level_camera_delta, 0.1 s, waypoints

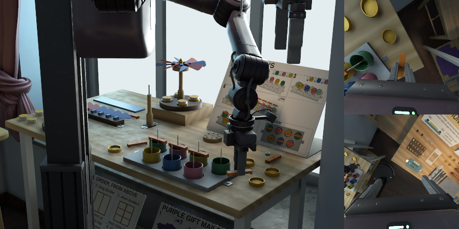R 197 171 889, 0 100 0, -2 0 -100, 110. L 186 590 1327, 0 100 0, 22 0 -97, 16. Base. Camera 665, 0 31 95, 100 0 0

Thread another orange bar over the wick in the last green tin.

R500500500500500500500 L498486506500509500496 B500500500
